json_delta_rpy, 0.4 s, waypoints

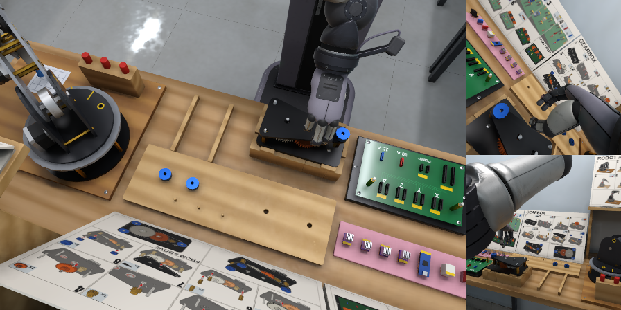R 491 32 140, 0 0 -100, 100 5 0, 23, tips 13 23 103, 20 59 105, 5 59 105, -8 34 55. Base. Camera 809 -19 661, -39 -14 -91, -31 95 -2

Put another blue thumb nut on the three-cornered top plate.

{"arm": {"position": {"x": 86.4, "y": -144.3, "z": 1.8}, "rotation": {"roll": 0.0, "pitch": 0.1, "yaw": 4.6}, "grip": 0.38, "thumb": {"thumb_x": -0.4, "thumb_y": -5.5, "thumb_z": 1.4}, "index": {"index_x": 0.0, "index_y": 2.4, "index_z": 0.5}, "middle": {"middle_x": 0.0, "middle_y": 2.4, "middle_z": 1.0}, "ring": {"ring_x": 0.0, "ring_y": 0.0, "ring_z": 1.0}}, "base": {"forward": -0.1, "left": 0.1, "turn_left": 0.0}}
